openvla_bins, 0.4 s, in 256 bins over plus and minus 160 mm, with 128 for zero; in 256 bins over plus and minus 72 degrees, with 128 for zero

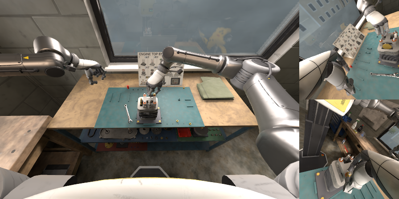R 29 -31 623, -3 66 75, -76 47 -44, 9, tips 17 33 122, 18 69 124, 7 47 80, -11 43 71. L -287 -106 571, 0 64 77, -58 62 -52, 13, tips 16 -30 123, 18 -72 124, 7 -47 80, -11 -44 71. Base. Head 0 50. Camera 668, 0 -64 -77

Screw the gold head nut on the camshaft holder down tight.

128 129 129 128 144 146 10 129 131 128 128 123 128 128 128 128 128 128 128 128 128 128 128 128 128 32 128 128 128 128 128 128 128 128 128 128 128 128 128 128 128 128 128
